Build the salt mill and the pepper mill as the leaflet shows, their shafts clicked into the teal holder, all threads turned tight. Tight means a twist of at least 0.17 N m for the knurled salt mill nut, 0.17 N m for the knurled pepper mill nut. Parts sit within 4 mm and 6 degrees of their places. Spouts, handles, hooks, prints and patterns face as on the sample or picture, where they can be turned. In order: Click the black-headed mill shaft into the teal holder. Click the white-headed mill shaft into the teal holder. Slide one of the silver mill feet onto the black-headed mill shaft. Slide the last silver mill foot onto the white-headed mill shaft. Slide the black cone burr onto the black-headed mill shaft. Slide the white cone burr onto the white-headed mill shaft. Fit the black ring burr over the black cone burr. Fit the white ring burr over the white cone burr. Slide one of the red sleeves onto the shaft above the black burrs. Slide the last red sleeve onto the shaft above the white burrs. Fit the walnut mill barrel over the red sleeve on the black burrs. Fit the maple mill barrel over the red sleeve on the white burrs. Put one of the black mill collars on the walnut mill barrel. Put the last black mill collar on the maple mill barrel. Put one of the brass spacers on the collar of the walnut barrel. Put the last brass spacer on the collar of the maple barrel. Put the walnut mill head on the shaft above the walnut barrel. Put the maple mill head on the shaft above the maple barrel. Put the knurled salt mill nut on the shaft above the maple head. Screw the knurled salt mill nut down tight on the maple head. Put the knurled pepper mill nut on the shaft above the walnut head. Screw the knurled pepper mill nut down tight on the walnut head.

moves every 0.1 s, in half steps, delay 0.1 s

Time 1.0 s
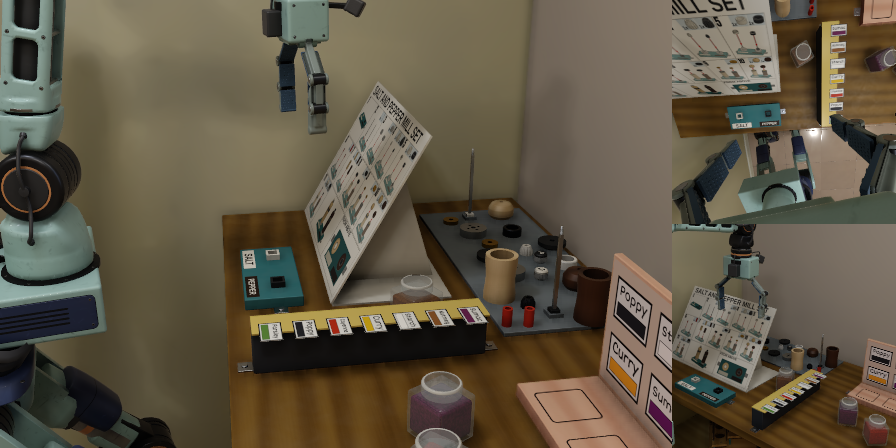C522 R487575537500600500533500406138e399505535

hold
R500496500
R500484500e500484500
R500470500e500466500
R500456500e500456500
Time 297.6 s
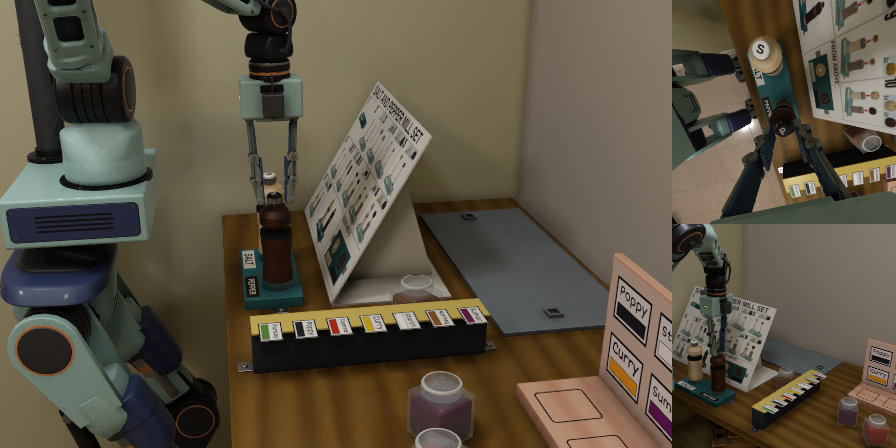C522 R475605552501600499596500527033e414502498

R500500500498388502500
R502500500498390502500
R500500500500388502500
R500500500500388502500
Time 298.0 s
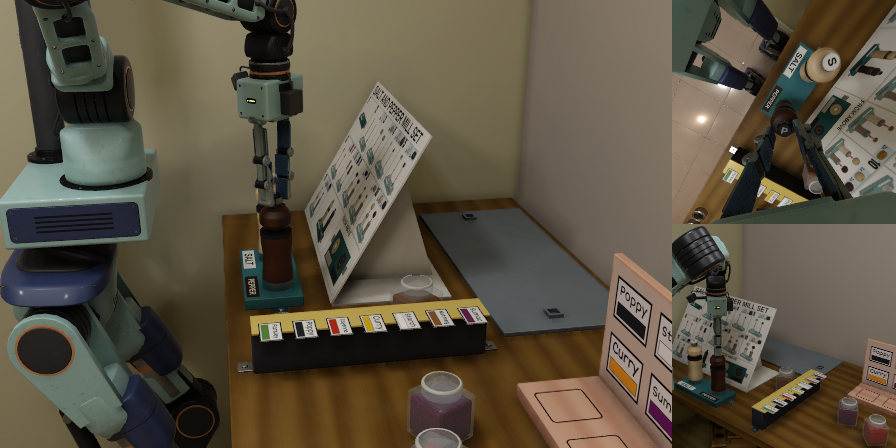C522 R475605552500600499546500589033e419515488

R500500500500390502500
R500500502498390502500e527562474
R500500500498398500500
R500502500500410500500
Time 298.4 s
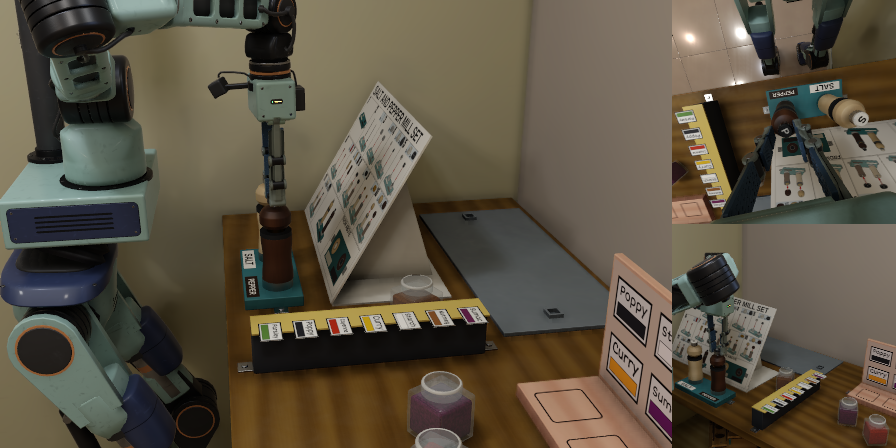C522 R475605552500600500465500594033e424529481

R500500500500446502500
R500500500500482502500
hold
hold
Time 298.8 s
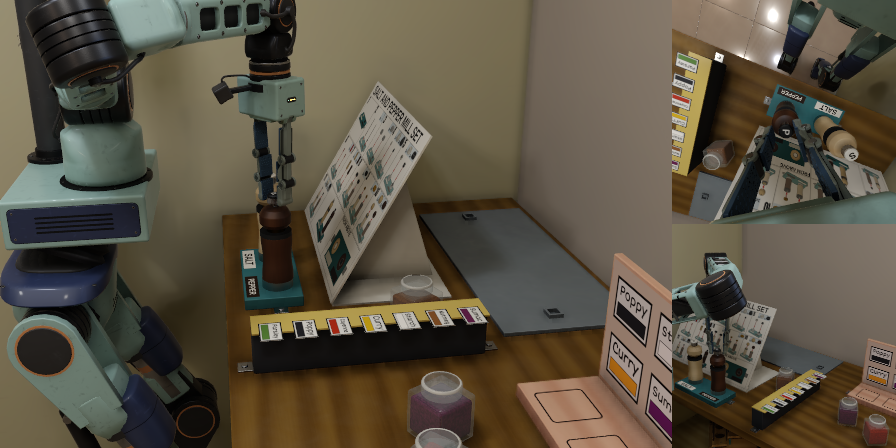C522 R475605552500600500429500570033e426535479

R498500502500500500495
R497500505500500500467
hold
hold
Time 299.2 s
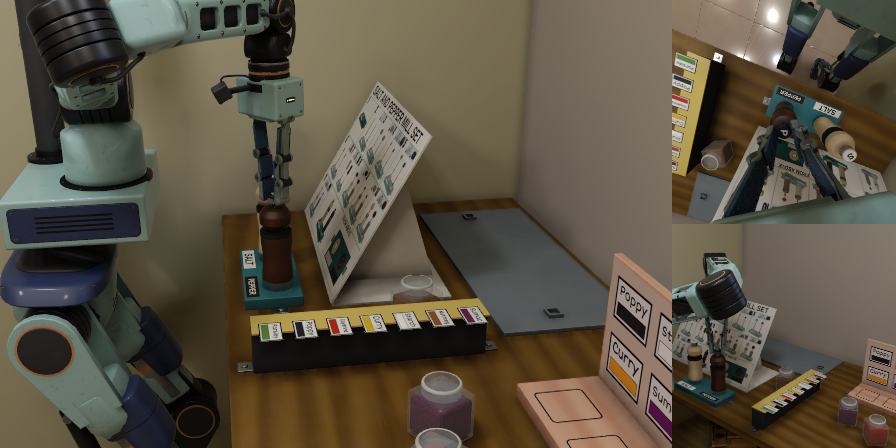C522 R474606553500600500429500570024e426535479

hold
R500500500500506500500
R500500500500536498500
R500500500500572498500
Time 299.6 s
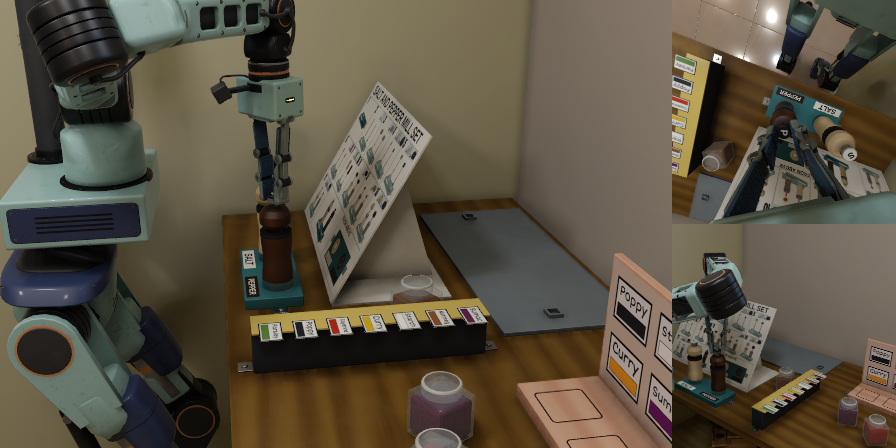C522 R474606553500600500433500574023e426535479

R502500500500596498500
R502500500500608498500e481446521
R500500500500610498500
R500500500500612498500
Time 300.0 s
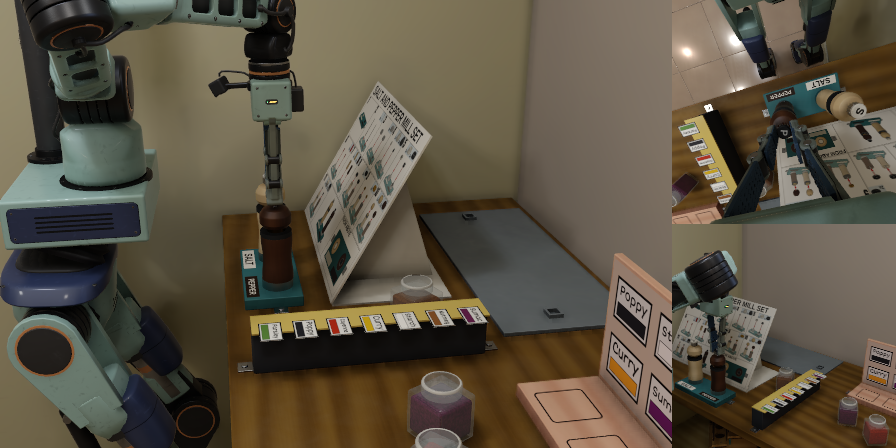C522 R474606553500600500498500600023e422525483

R500500500500612498500
R500500500500612498500
R502500500500612498500
R502500500500610498500
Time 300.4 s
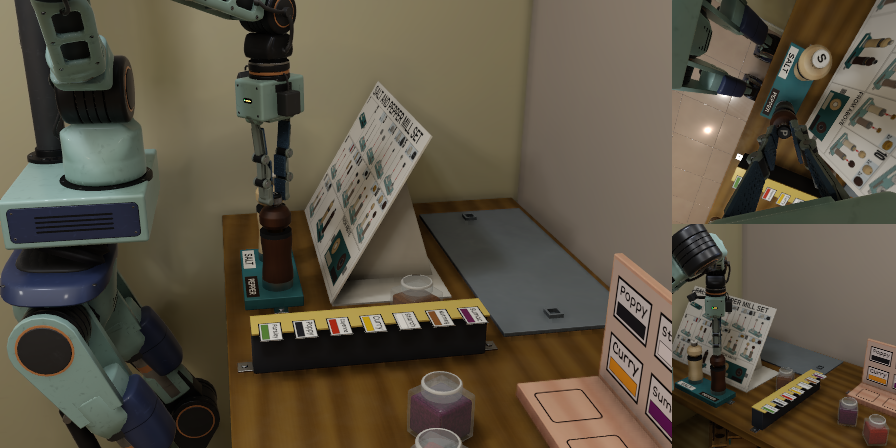C522 R474606553500600500579500561023e416508493

R500502498500612498500
R500502498500612498500
R500502498500612498500
R500502500498614498500
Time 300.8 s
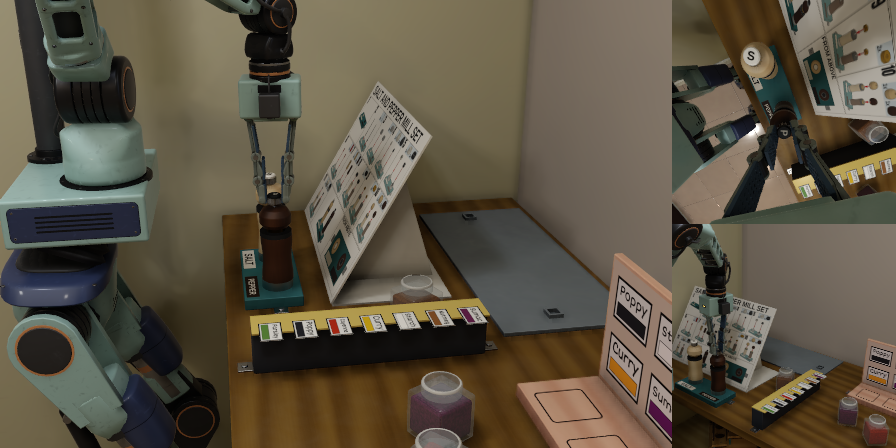C522 R474606553500600500600500493023e413498502

R500502500498612498500
R500502498500610498500
R500502498500610498500
R500502500498610498500
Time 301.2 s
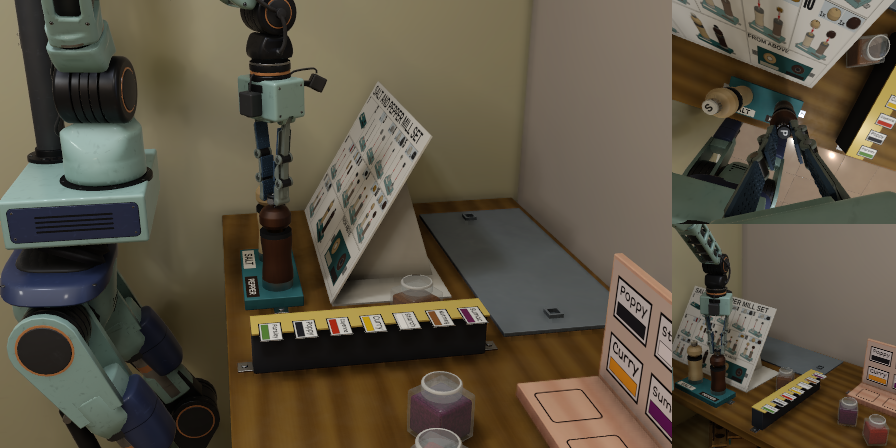C522 R474605552500600500561500421023e410486519

R498502500498610498500
R498502500498612498500
R498502500500610498500
R500502500500612498500
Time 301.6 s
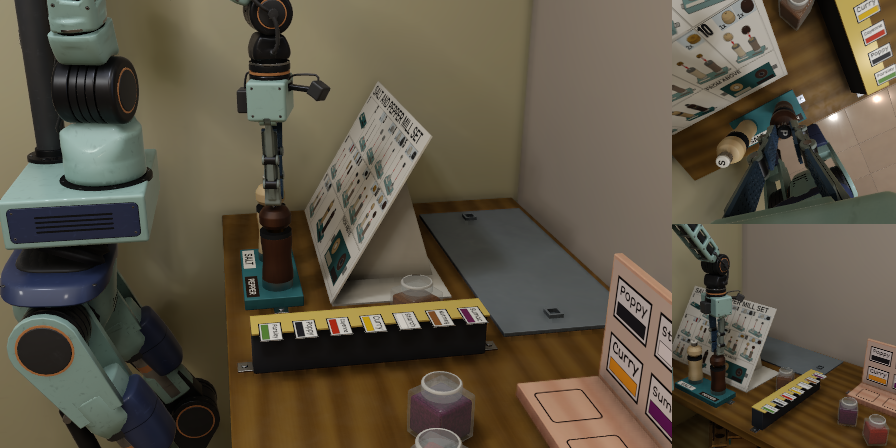C522 R475605552501600500483500402023e409479538

R500504500500612500500
R498504502500610500500
R498504502498610500500
R498504500500612500500
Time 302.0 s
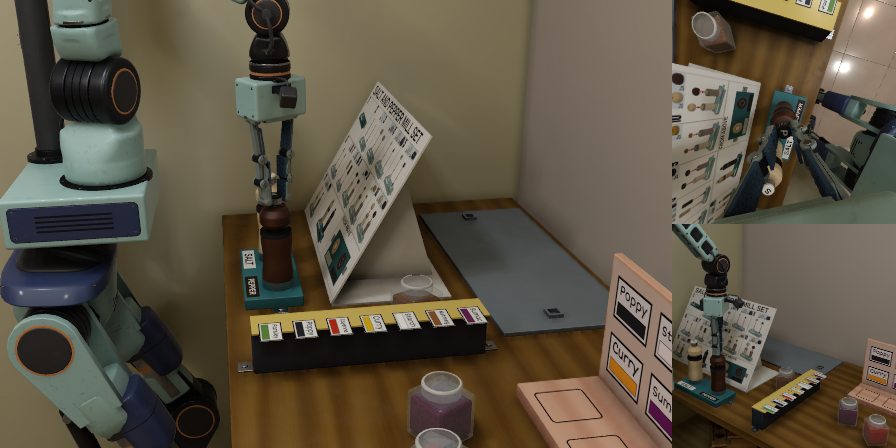C522 R475605552501600500415500447023e409476551

R498504500500612500500
R500504502500612498500
R500504502498610498500
R500504500500612498500
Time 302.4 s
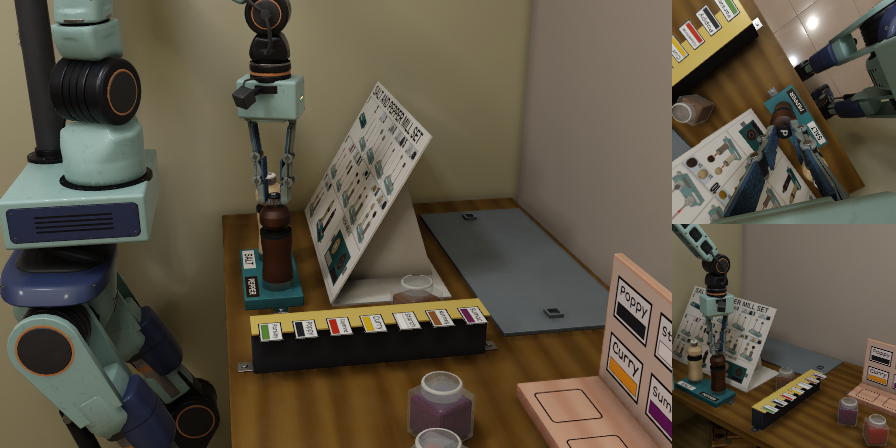C522 R475605552500600500404500527023e410476555

R500504500500612498500
R500504500500610498500e502500514
R500504500498600498500
R500504500498586498510
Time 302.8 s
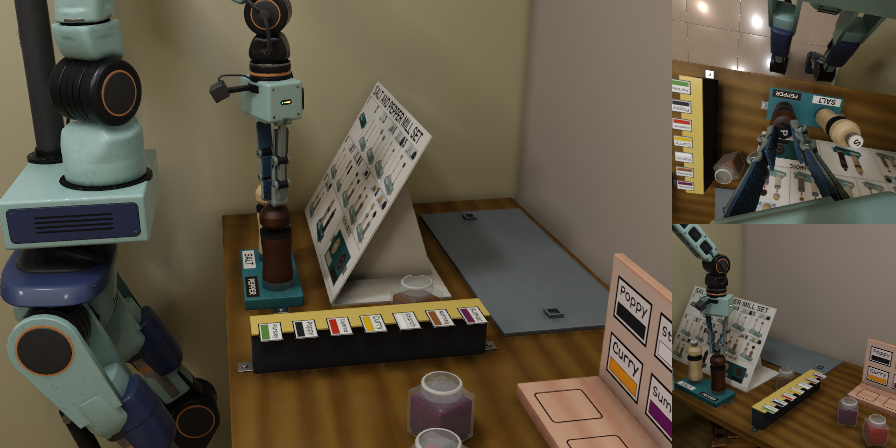C522 R475605552500600500455500589023e410476557

R500504500500550498500
R500504500500518500500
hold
hold
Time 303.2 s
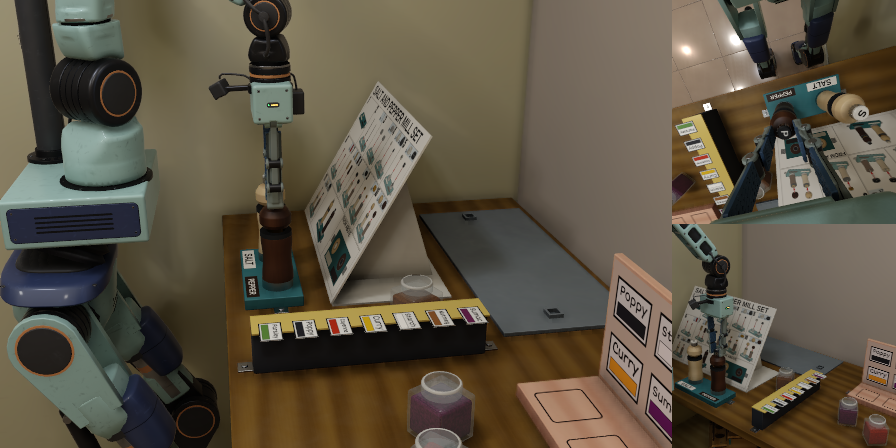C522 R475606552500600500485500599033e410476557

hold
R500500500500462500500
R500500500500422500500
R500500502500400500500
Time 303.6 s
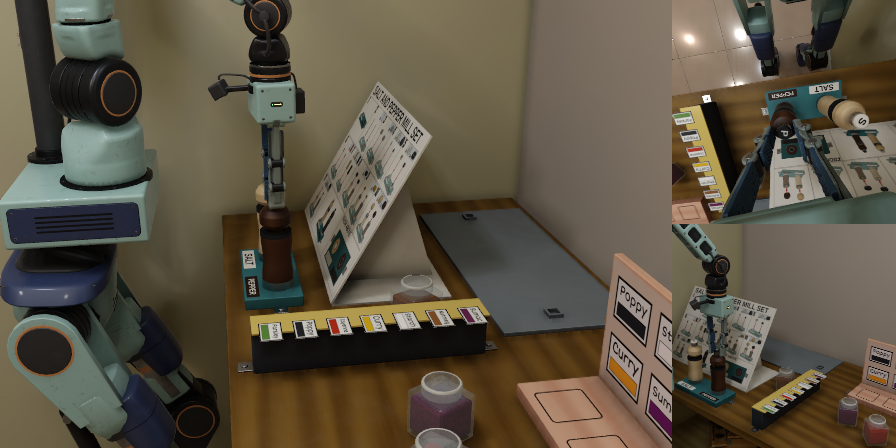C522 R475606552501600499466501594033e411476557

R500500500500394502500
R500500500500388502500
R500500500500386502500e500500498
R500500500502388502500
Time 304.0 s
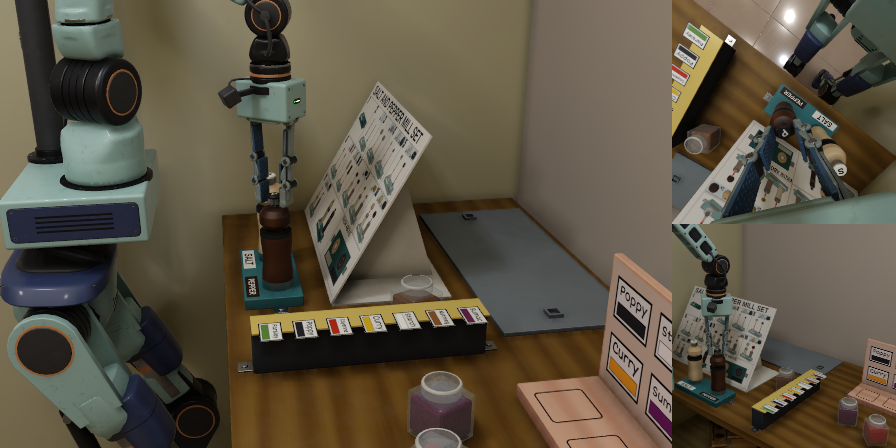C522 R475606552500600499409501541033e410476556

R500500500502388502500e499500496
R500500502500390500500e497500490
R500500500500390500500
R500500500500388502500
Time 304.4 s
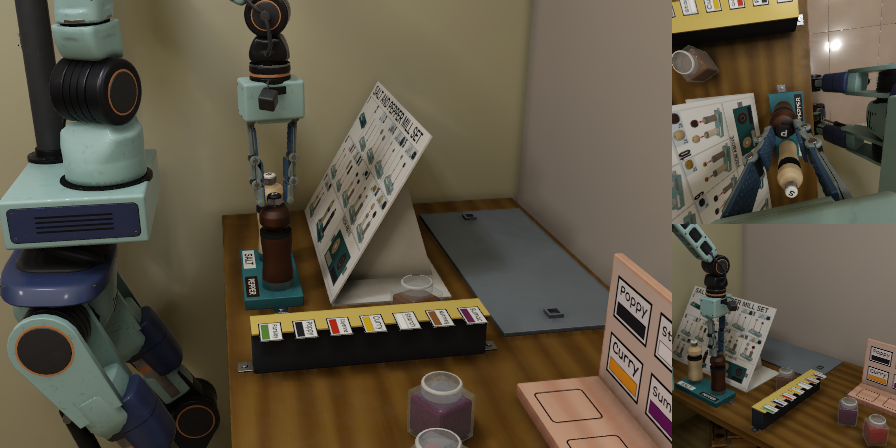C522 R475606552501600499408501460033e410476555

R500498500500388502500
R500498500500390500500
R500500498500388500500e495510434
R500500500500388502500
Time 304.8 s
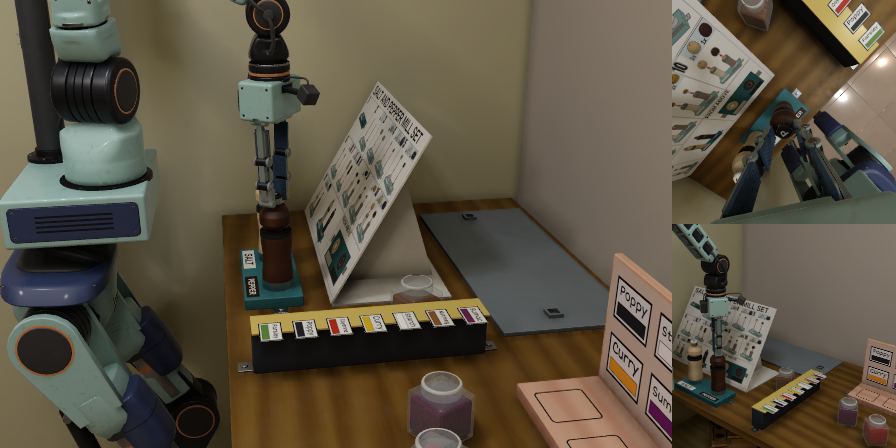C522 R474606552501600500468500405033e409477547

R500500500500390502500
R500500500500388502500
R500500498498390502500
R500500500498388500500
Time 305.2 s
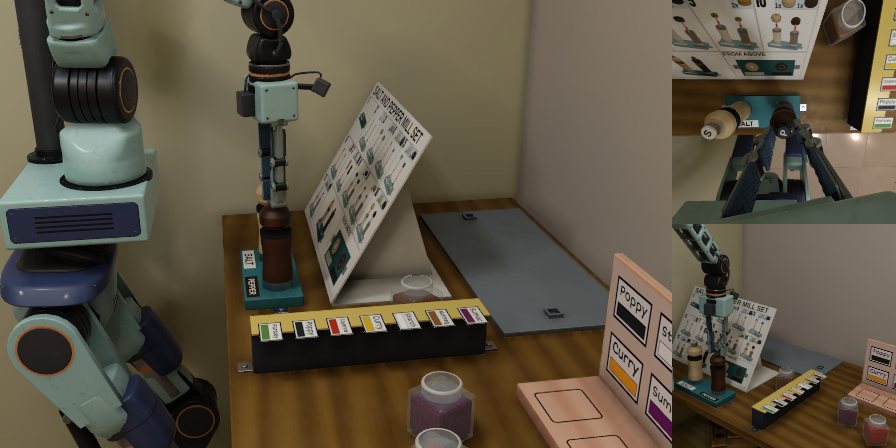C522 R474606552500600500549500413033e409481530

R500500500500390500500
R500500500500390502500
R500500500500390502500
R500500500498390502500
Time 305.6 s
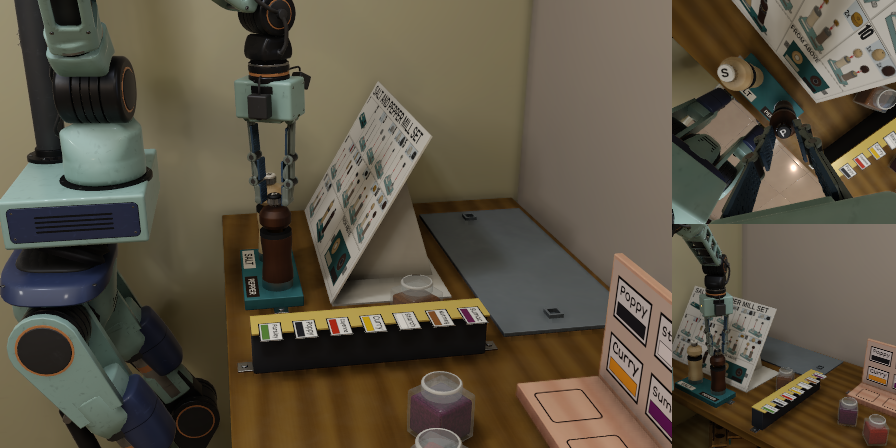C522 R474606552501600500597499477033e411491511

R500500500498388502500
R500500502500390502500
R500500500500390502500
R500500500500388502500
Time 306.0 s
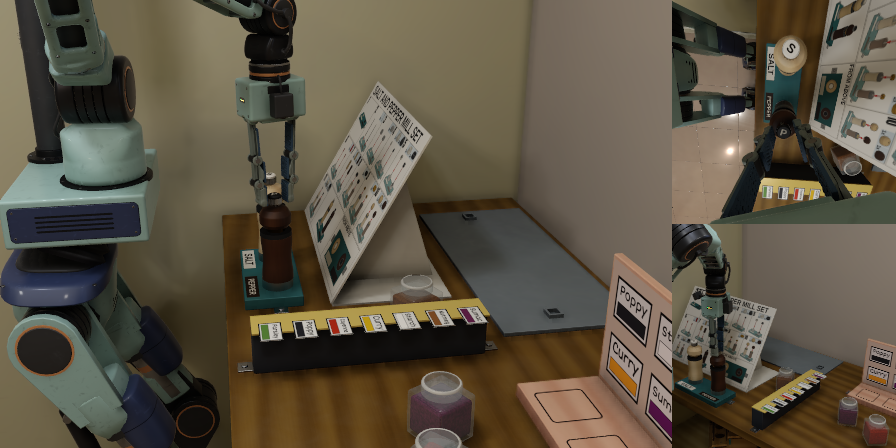C522 R474606553501600500582500557033e415504496

R500500500498390502500
R500500500498390500500
R498500500500390502500
R498500500500388502500
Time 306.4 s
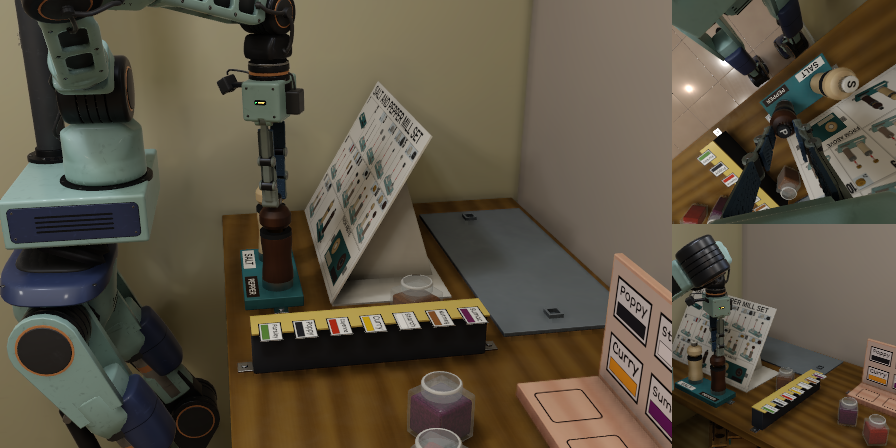C522 R474606553501600500503500600033e421520485

R500500500498388502500
R500500502498398502500
R502500502500410502500
R500500500500446502500
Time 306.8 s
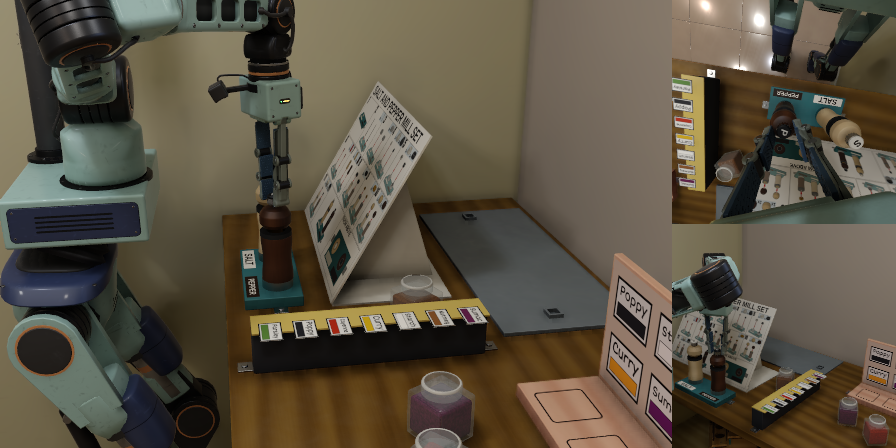C522 R474606553501600500439501579033e424529481

R500500500500482500500
R500500500
hold
hold
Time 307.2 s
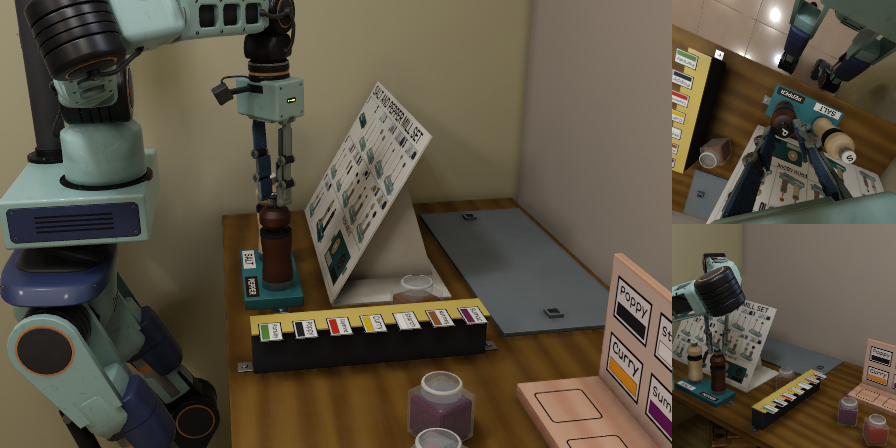C522 R474606553501600500427501568033e426533480

hold
R500500500500500500467
hold
hold
R500500500
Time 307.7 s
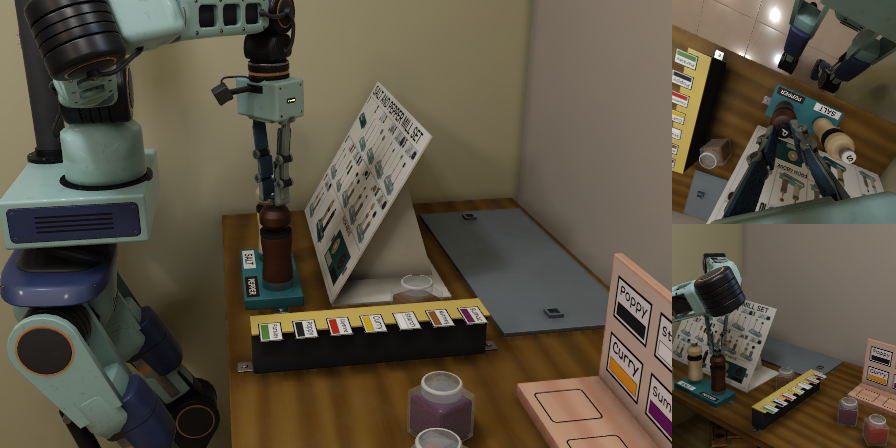C522 R474606553501600500427501568023e426533480

hold
hold
R500500500500520500500
R500500500500556500500
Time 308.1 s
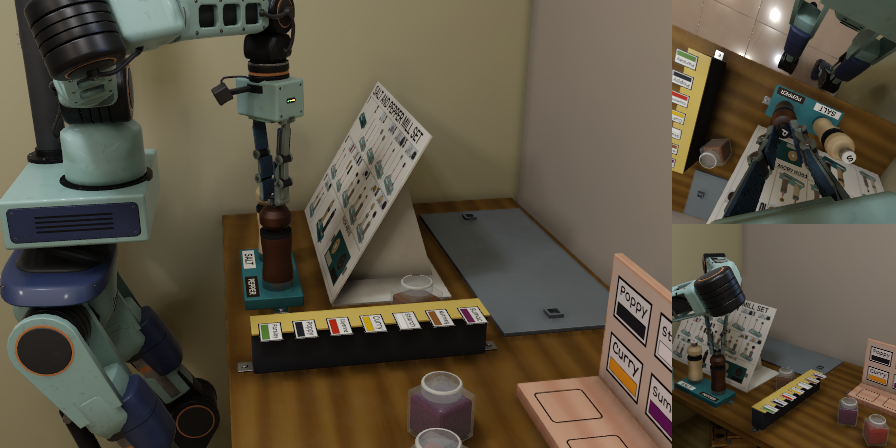C522 R474606553501600500428501569023e426533480

R500500500500588498500e484458514
R500500500500602498500
R500500500500610498500
R500502500500612498500
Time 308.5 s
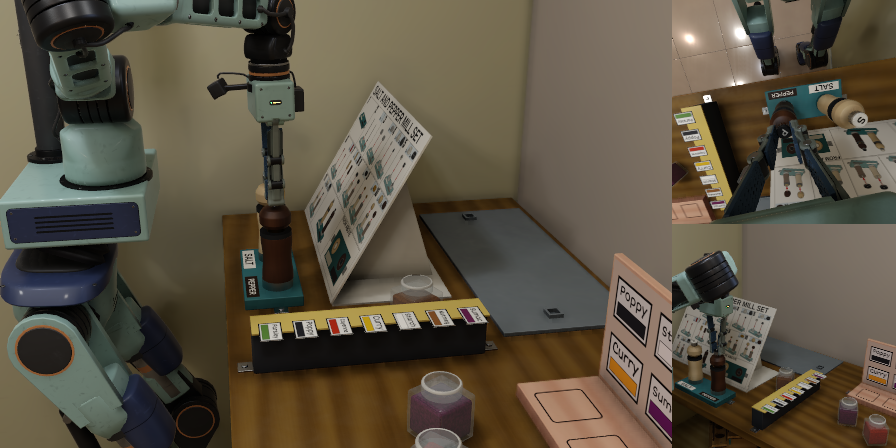C522 R474606553500600500486500599023e423525482

R500502500500612498500
R500502500500610498500
R500502500500610498500
R500502500500612498500
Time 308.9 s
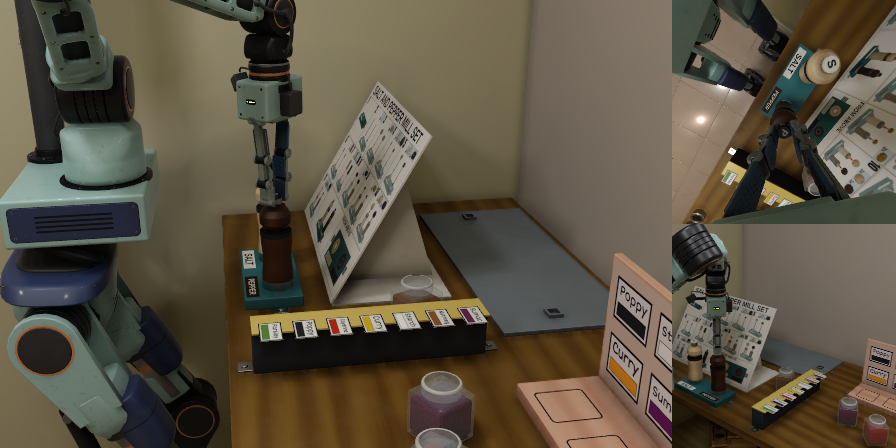C522 R474606553501600500571500571023e416508493

R500502500500614498500
R500502500500612498500
R500502500500610498500
R500502500500612498500
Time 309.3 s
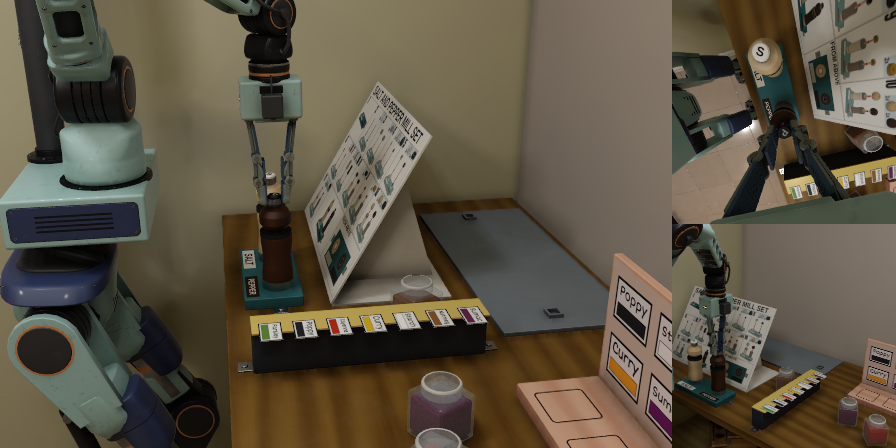C522 R474606553501600500600499504023e413498502

R500502500500610498500
R500502500500610498500
R500502500500612498500
R500502500500612498500
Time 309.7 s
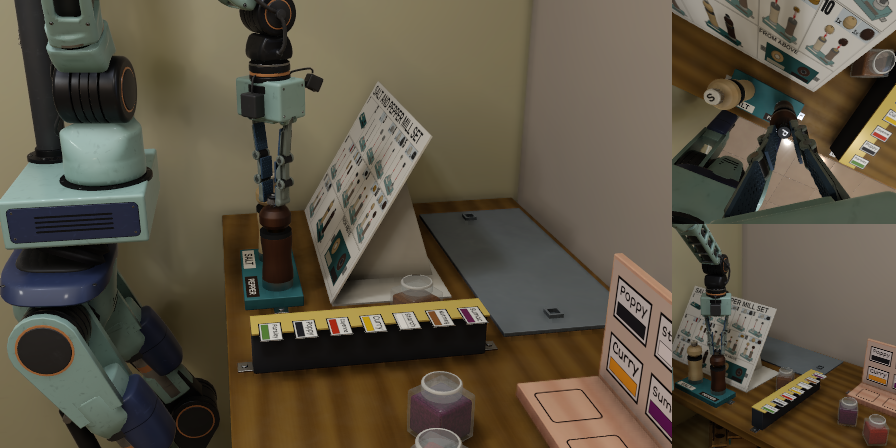C522 R474606552500600500571500429023e410486518

R500502500498612498500
R500502500498612498500
R500502500498610498500
R500504500500610498500
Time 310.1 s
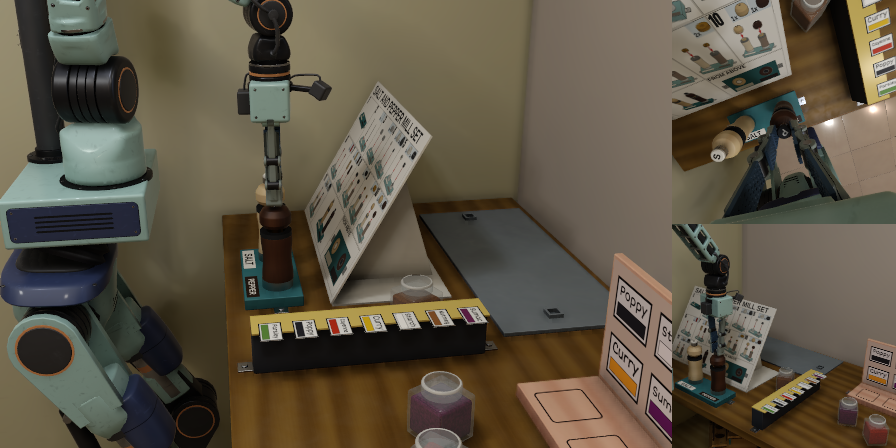C522 R474606552501600500494500400023e409479537

R500504502500610500500
R500504502498610500500
R500504502498612500500
R500504500500612498500
